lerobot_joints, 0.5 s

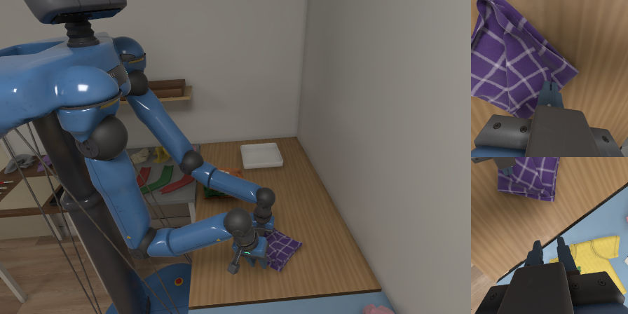R joints 18 -3 121 11 -105 -75, 443 -287 151, 27 11 -96, 85 -49 18, 28. L joints -36 31 53 2 -90 -71, 486 -92 28, -10 4 -99, -95 30 11, 2. Torso joints 705. Camera 319 -837 895, 10 84 -53, 99 -15 -5
{"right_j1.pos": 17.8, "right_j2.pos": -2.6, "right_j3.pos": 121.3, "right_j4.pos": 11.5, "right_j5.pos": -105.3, "right_j6.pos": -74.9, "right_grip.pos": 30, "left_j1.pos": -36.4, "left_j2.pos": 31.2, "left_j3.pos": 53.1, "left_j4.pos": 1.7, "left_j5.pos": -90.2, "left_j6.pos": -71.4, "left_grip.pos": 2, "t1.pos": 705.3}

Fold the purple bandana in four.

{"right_j1.pos": 17.7, "right_j2.pos": -2.6, "right_j3.pos": 121.3, "right_j4.pos": 11.4, "right_j5.pos": -105.3, "right_j6.pos": -74.8, "right_grip.pos": 30, "left_j1.pos": -36.6, "left_j2.pos": 28.9, "left_j3.pos": 61.0, "left_j4.pos": 0.6, "left_j5.pos": -92.4, "left_j6.pos": -71.1, "left_grip.pos": 0, "t1.pos": 705.3}
